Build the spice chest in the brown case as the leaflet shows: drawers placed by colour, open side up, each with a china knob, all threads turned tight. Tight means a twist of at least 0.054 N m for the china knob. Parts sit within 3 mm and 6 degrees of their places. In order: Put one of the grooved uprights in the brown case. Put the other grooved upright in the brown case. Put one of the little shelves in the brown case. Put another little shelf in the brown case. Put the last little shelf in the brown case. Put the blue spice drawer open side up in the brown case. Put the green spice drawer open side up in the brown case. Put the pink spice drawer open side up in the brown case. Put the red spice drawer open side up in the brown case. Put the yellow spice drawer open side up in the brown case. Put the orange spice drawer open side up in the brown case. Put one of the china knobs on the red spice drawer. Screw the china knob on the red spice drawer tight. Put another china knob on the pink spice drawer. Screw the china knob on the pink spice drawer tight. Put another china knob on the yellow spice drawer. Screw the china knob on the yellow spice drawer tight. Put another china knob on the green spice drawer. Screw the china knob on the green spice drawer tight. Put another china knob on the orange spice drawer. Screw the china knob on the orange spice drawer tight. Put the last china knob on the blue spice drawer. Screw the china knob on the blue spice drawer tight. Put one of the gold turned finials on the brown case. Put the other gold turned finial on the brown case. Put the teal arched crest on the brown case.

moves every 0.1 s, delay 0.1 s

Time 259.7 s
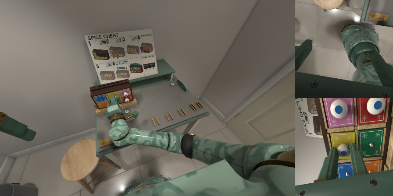C548 R454599342465500594511599504022e545607281 L419558269500600500596500526110e368515219 E484548

R500500500483500546500e495507482
R500500499486500536500
R500500499488500532500
R500500499489500530500
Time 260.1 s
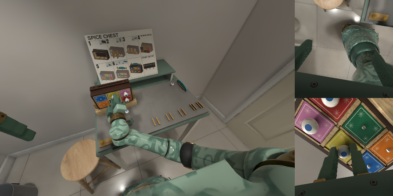C548 R454599342465500594439576477023e543610273 L419558268500600500596500526110e368515219 E484548

R500500499489500529500
R500500499489500527500e497501491
R500500499493500518500
R500500499498500506511
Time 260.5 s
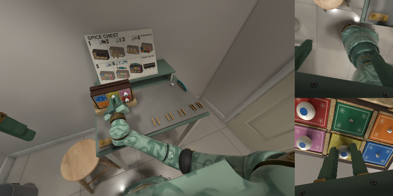C548 R454599342465500594414540468023e541611268 L419558269500600500596500526110e368515219 E484548

hold
R500499500500500500500
hold
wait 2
R505499489498499499500
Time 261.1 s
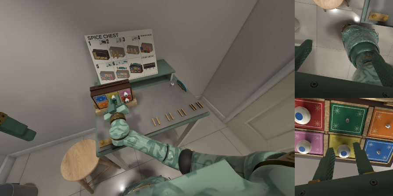C548 R454599342465500594412534467034e540612267 L419558269500600500596500526110e368515219 E484548

R509500481495499498500
R512504483488497493500
R513508492480495488500
R514511497474493485500e497500498
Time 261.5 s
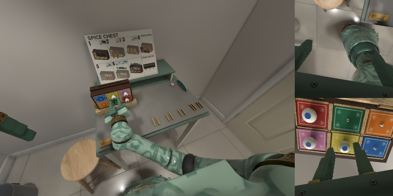C548 R456599337464507593413535464034e543613263 L419558269500600500596500526110e368515219 E484548

R515512498471491483500e489497505
R516511498470489483500e484493513
R515509497472489484500e482490519
R509504498483492490500e497491529
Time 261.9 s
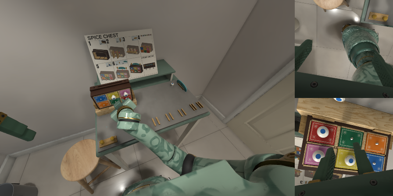C548 R463605336460554574430534437034e540612264 L419558269500600500596500526110e368515219 E484548

R503500500493497496500e514491537
Re523489541
Re524485542
Re523482541
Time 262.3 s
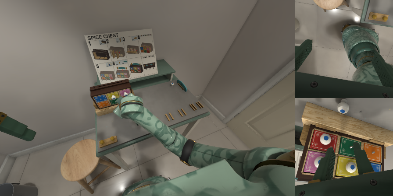C548 R465606335460568562438529428034e544608278 L419558269500600500596500526110e368515219 E484548

R500499501e521477541
Re520473541
R502500502498500499497e517470538
R508504501488496494500e511474530
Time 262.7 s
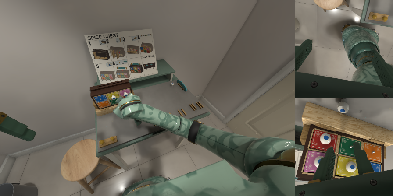C548 R465606335460568562438530428034e553599295 L419558269500600500596500526110e368515219 E484548

R515506500476491488500e504478522
R517506499472488487500e499480519
R516504499473488488500
R512502499478491490500
